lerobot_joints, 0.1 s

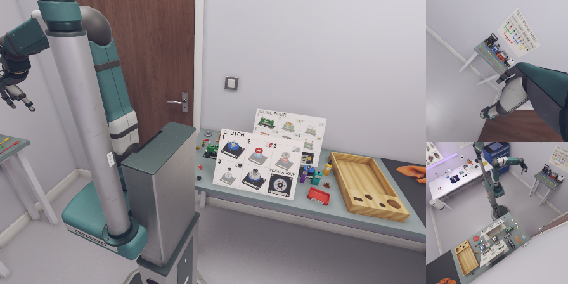R joints 4 -2 112 38 -12, 527 -28 466, -8 -11 -99, 99 8 -9, 51, tips 15 1 125, 16 91 125, 6 43 75. Torso joints 766. Base. Camera -390 435 859, 27 -79 -55, -93 -36 6
{"j1.pos": 4.4, "j2.pos": -1.8, "j3.pos": 111.8, "j4.pos": 37.6, "j5.pos": -11.5, "grip.pos": 53, "thumb_x.pos": 15.4, "thumb_y.pos": 1.2, "thumb_z.pos": 124.6, "index_x.pos": 15.6, "index_y.pos": 91.0, "index_z.pos": 124.8, "middle_x.pos": 5.9, "middle_y.pos": 43.2, "middle_z.pos": 74.5, "t1.pos": 765.8, "forward.pos": 0.0, "left.pos": 0.0, "turn_left.pos": 0.0}

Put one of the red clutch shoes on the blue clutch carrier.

{"j1.pos": 8.1, "j2.pos": -2.9, "j3.pos": 115.5, "j4.pos": 39.5, "j5.pos": -21.0, "grip.pos": 37, "thumb_x.pos": 15.4, "thumb_y.pos": 12.3, "thumb_z.pos": 111.9, "index_x.pos": 15.6, "index_y.pos": 78.3, "index_z.pos": 108.8, "middle_x.pos": 6.3, "middle_y.pos": 43.4, "middle_z.pos": 74.9, "t1.pos": 765.8, "forward.pos": -0.2, "left.pos": 0.0, "turn_left.pos": 0.0}
